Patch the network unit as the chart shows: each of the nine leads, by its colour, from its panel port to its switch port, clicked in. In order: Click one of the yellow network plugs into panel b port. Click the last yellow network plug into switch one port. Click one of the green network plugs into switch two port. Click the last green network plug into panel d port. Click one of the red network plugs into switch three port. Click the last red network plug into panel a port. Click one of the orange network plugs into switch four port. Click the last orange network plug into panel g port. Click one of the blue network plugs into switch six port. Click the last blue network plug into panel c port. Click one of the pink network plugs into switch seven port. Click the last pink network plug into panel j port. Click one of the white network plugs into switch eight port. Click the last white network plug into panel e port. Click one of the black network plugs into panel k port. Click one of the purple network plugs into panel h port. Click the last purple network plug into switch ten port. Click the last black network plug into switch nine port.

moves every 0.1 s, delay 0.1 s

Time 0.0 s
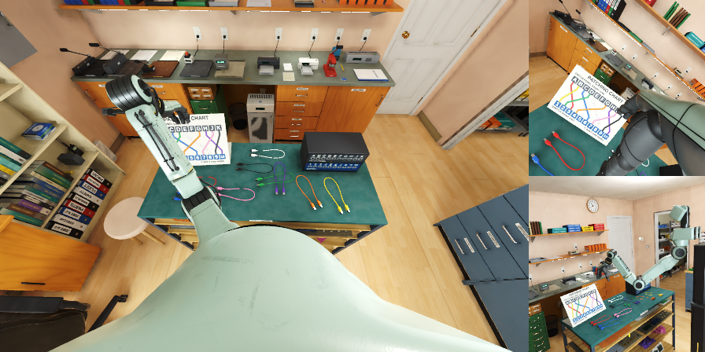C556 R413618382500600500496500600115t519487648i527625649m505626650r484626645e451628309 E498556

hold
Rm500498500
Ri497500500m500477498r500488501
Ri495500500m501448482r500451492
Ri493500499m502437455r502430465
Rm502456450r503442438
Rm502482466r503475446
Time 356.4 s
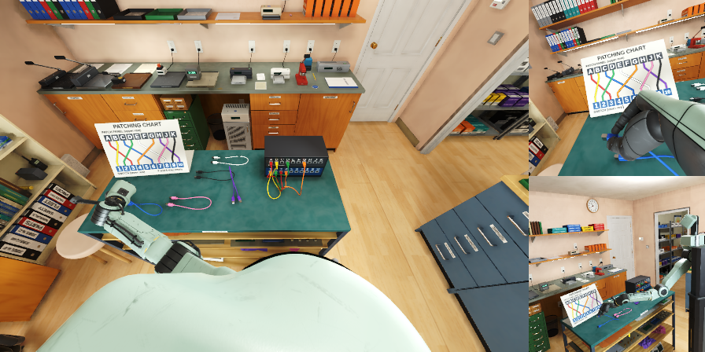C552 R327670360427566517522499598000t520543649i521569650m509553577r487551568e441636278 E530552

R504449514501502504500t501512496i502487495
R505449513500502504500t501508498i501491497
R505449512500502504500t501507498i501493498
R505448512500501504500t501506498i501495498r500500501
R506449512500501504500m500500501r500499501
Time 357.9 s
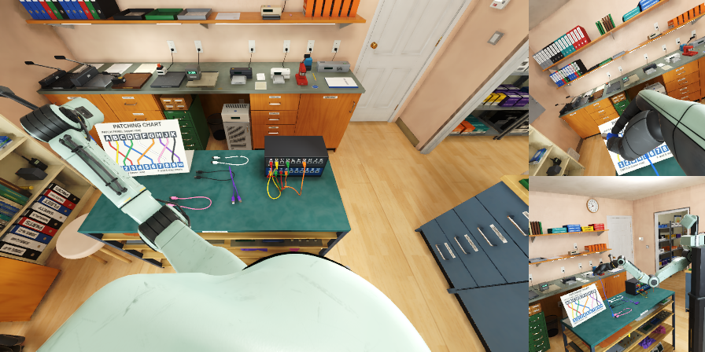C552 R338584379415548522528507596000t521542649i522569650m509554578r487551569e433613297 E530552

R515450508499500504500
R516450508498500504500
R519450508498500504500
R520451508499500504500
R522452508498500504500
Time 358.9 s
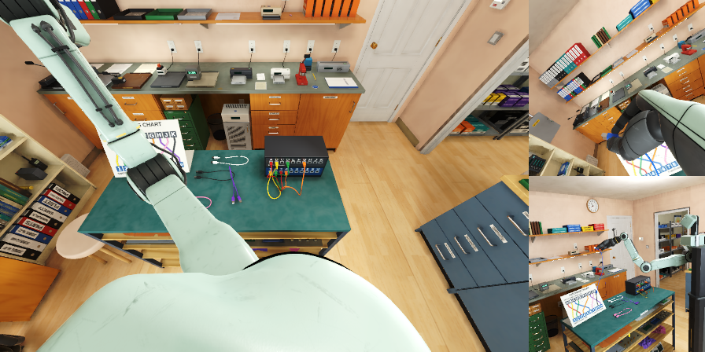C552 R361530388408535519527518595000t521542649i522569650m509554578r487551569e436583316 E530552

R546488521495499508500
R547501524495499509500
R546512525495499509500
R545519524494500509500t501507498i501493498m500500499r500500499
R544523523493500509500t501505499i501495499
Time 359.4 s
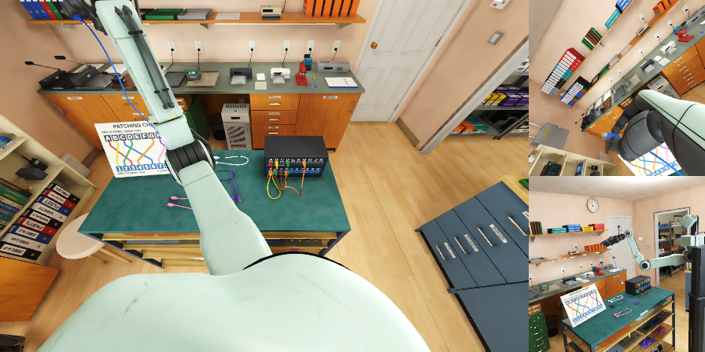C552 R385525400404521516522530593000t522542648i522569650m509554578r487551570e454586329 E530552

R543523522494500509500
R545522521494501509500t501506499i501494499m500500501
R547520520493501509500i500494498
R548515520493501509500t500505499
R549510520494502509500r500500501
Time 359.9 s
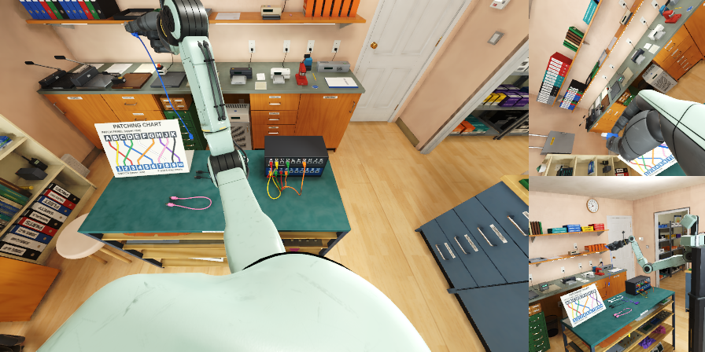C552 R410537412401506516517545588000t522543649i522569650m509554578r487551569e475599334 E530552

R549506519494502508500
R549501519494502507500
R550498519495502507500
R550497518495502507500
R550496518494502507500
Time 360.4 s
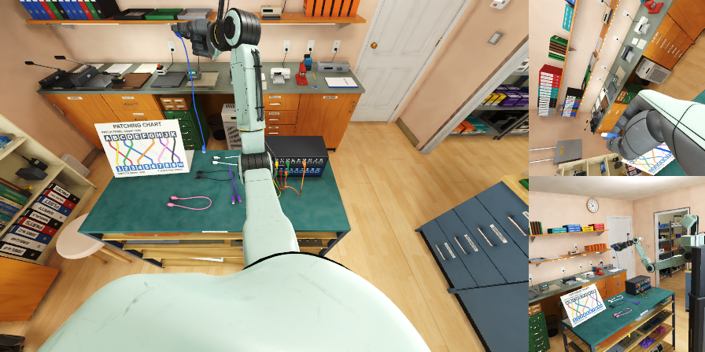C552 R438539423402492520512557581000t521542649i522569650m509554578r487551570e495602338 E530552

R549494518494502506500
R550495518495503506500
R550497517495503507500
R550499517494502507500t501506498
R550501516494502507500
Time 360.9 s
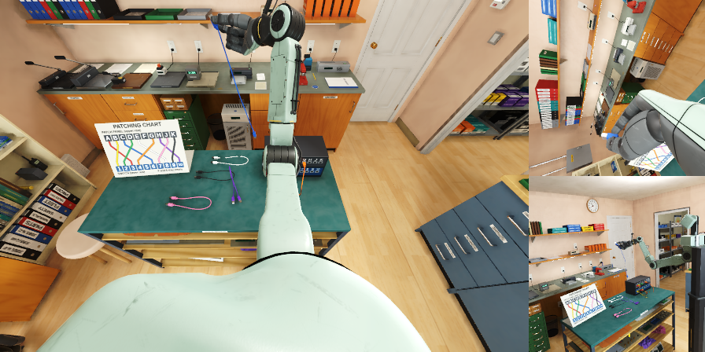C552 R466536433405482525507567574000t521542649i522569650m509554578r487551570e513597340 E530552

R551504515494502508500t502507498i501493498
R551505515494503508500t501508498i501492498m500500499r500501499
R550506515494503508500t501507498i501493498
R550506514494503508500t501505498i501494498
R550506514494503508500t501506499i501493498
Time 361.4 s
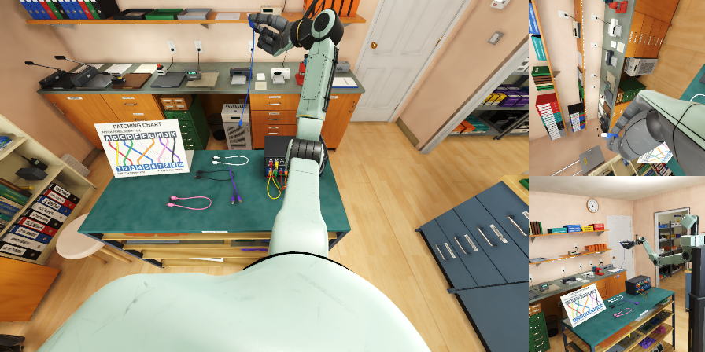C552 R494538443410471532499575566000t522543649i521569650m509554578r486551569e529591339 E530552

R549505514494504508500t501508498i501492497m500500499r500500499
R544503512495504508500t501510497i501491497
R538502510496503507500t502511497i502490497m500500499r500500499
R530500507497503505500t502512496i502488496
R522500505497503503500t501507498i501492497m500500499r500500499
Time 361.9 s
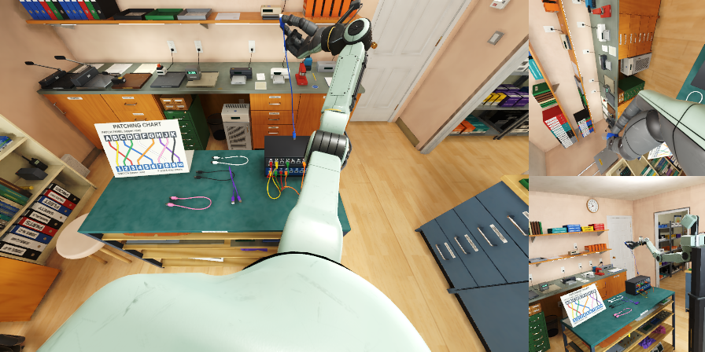C552 R519540450417462539490581558000t522543649i522569650m509554577r487552568e541583337 E530552

R512500503498502502500t498505498i501494498r499500500
Rm500500501r500499501
Rr500499502
Rm499500502
R500500500
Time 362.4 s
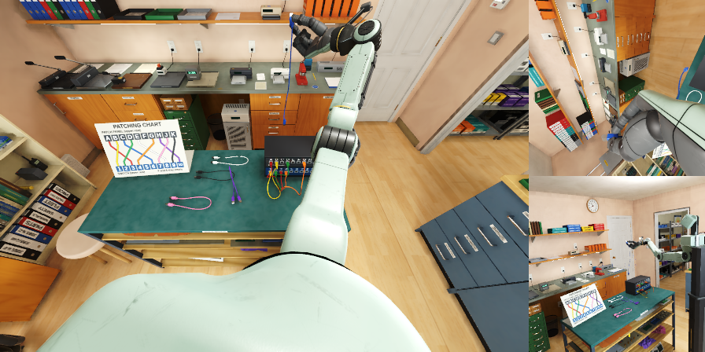C552 R526540452419460543489582556000t519542648i522569650m509554577r486551569e544580337 E530552

hold
hold
hold
hold
hold
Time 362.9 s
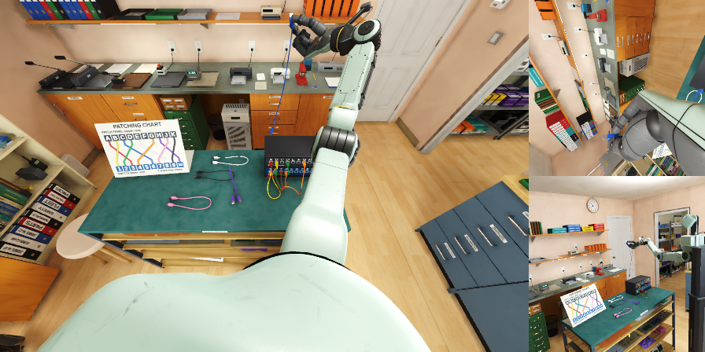C552 R526540452419460543489582556000t519542648i522569650m508554578r486551569e544580337 E530552

hold
hold
hold
hold
hold
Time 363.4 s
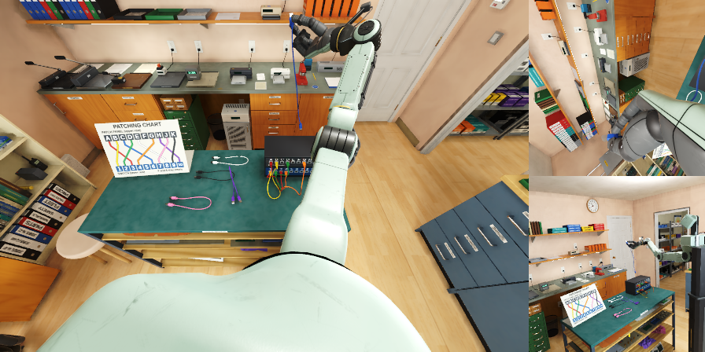C552 R526540452419460543489582556000t519542648i522569650m508554578r486551569e544580337 E530552

hold
hold
hold
hold
hold
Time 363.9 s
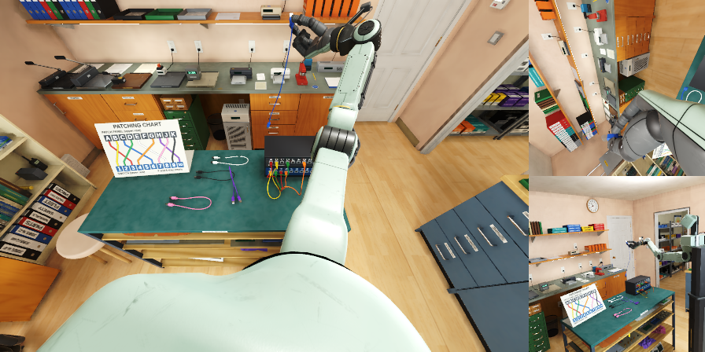C552 R526540452419460543489582556000t519542648i522569650m508554578r486551569e544580337 E530552

hold
hold
R500507497500499500500
R501516493
R501525488
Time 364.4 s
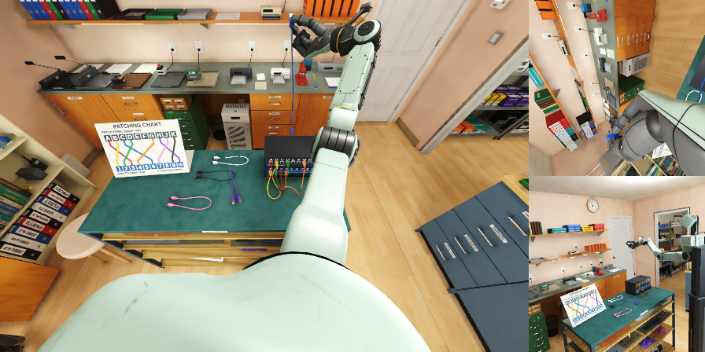C552 R526541451419460542489582556000t519542648i522569650m508554578r486551569e544581336 E530552

R501532484500500501500
R500538480t501507498
R500542475t501508498i501492498
R500542469500499500500t501509498i501491498m500500499r500501499
R500539465t501510498i501489497m500500498
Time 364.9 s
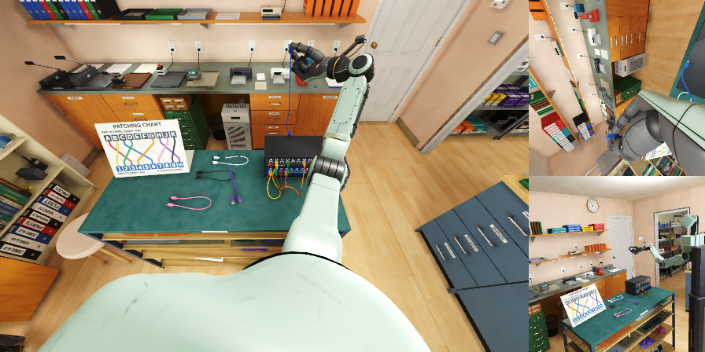C552 R526560441419460543489582556000t519543648i522569650m508554578r486551569e544604329 E530552

R500537462t502511497i502488496r500501498
R499536460t502513496i502487495
R500535460500498500500
R500535460
R500534460499497500500i502488496
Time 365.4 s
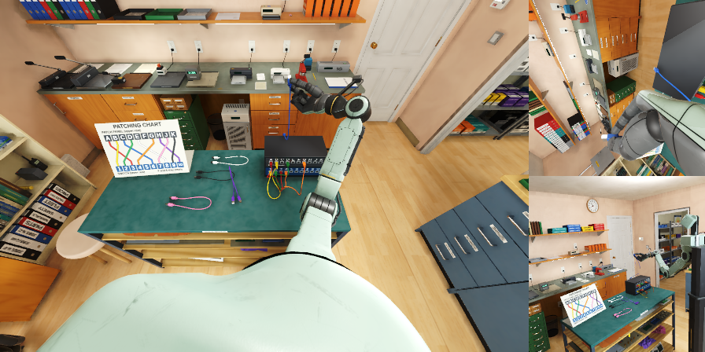C552 R526581421419460543489583555000t519543649i522569650m508554576r486552567e542630313 E530552

R500534459498496500500
R501534460498496499500
R503535461497496499500
R506535462496496499500
R510536463495496498500
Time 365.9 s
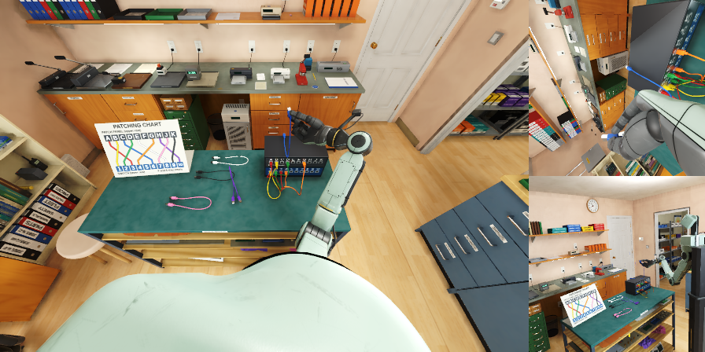C552 R527600398417463541487585551000t519543648i522569650m508554576r486552567e539646296 E530552

R513537464495496498500
R514537466494496498500
R517539472494497498500
R520542479494499498500
R524544488493501498500
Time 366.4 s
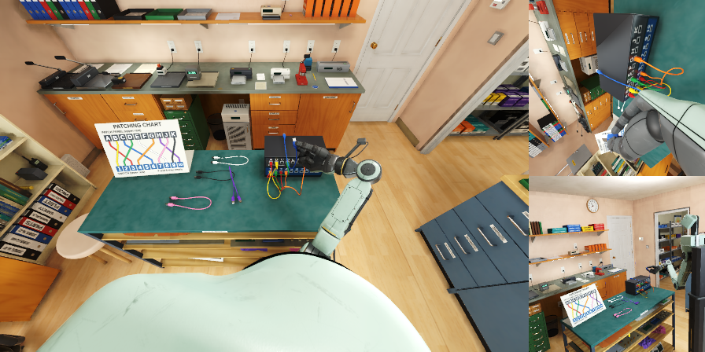C552 R534621380414470541488590541000t519543648i522569650m508554576r486552567e537654282 E530552

R526545496493503498500
R526545499494503498500
R525545499493504498500
R524546499491505498500
R521546500490506498500
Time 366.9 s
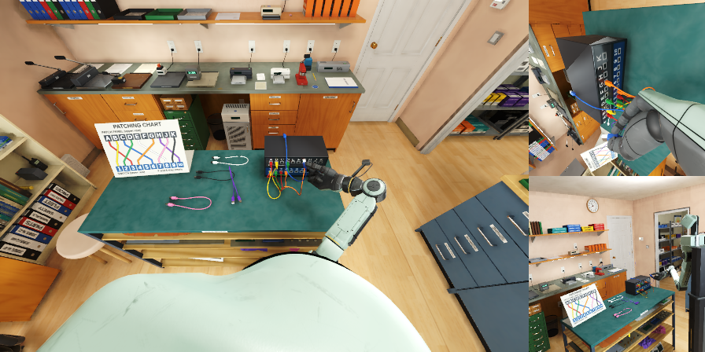C552 R547646376415477548492595530000t519543649i522569650m508554576r486552567e539656277 E530552

R512542502487507499500
R503538503484508499500
R499536504483509499500
R498536504484509500500
R496535508484508500500
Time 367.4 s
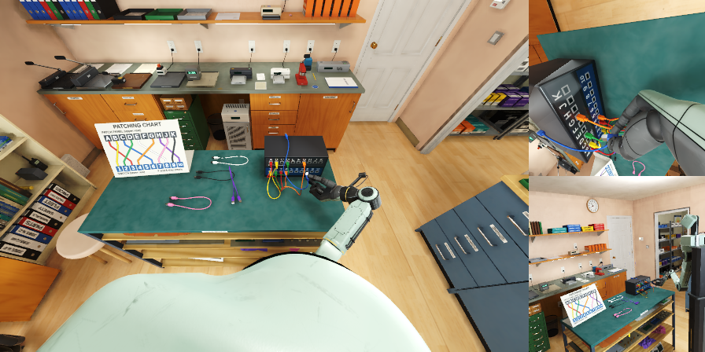C552 R554670378423493563495600506000t519543648i522569650m508554576r486552567e537656276 E530552

R494533513486507499500
R490526520491505499500
R487518524495503500500
R488512521
R491507515
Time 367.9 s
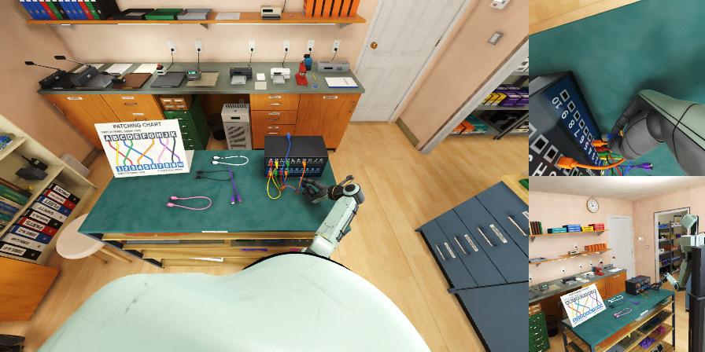C552 R550687387430506571494599486000t519543648i522569650m508554576r486552567e535655280 E530552

R495503508
Rt501511497i502489497
Rt500507498i501493498
Rt500505498i501494498r500500501
Rt500507498i501493498m500500501r500499501
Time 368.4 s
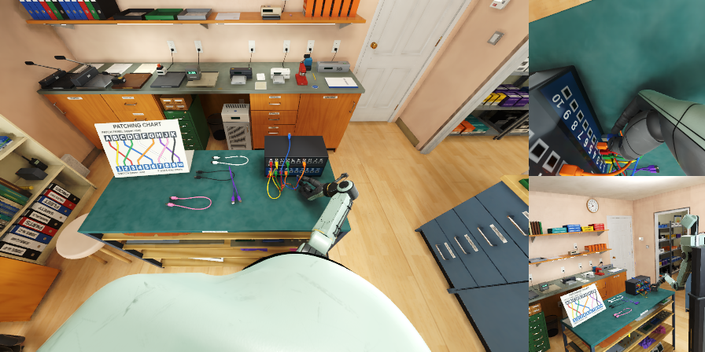C552 R547689391430506571495599486000t519543649i522569651m508554576r486552567e535655283 E530552

R500500504498500499500t500509497i501491497
R500500509496500498500t501510497m501500500
R500501513495499497500m500500499r500501499
R500502515495499497500
R500503513t501511497i502489497
